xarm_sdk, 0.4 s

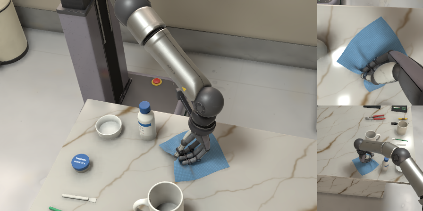R 384 -578 21, -61 -45 -64, 52 38 -76, 0, tips 13 32 105, 17 44 104, 4 42 102, -10 47 102. Camera 586 -1226 995, -23 62 -75, 96 28 -7
arm.set_servo_cartesian([384.2, -577.7, 21.0, -130.1, 0.0, 126.5])
arm.set_gripper_position(0)
arm.move_thumb(13.5, 32.4, 104.9)
arm.move_index(17.5, 44.1, 104.0)
arm.move_middle(4.1, 41.8, 102.4)
arm.move_ring(-10.4, 46.6, 102.4)

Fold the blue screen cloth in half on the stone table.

arm.set_servo_cartesian([384.5, -577.3, 15.0, -143.6, 0.2, 126.5])
arm.set_gripper_position(3)
arm.move_thumb(13.5, 34.8, 104.2)
arm.move_index(17.4, 43.3, 103.8)
arm.move_middle(4.1, 42.3, 102.7)
arm.move_ring(-10.4, 46.8, 102.3)
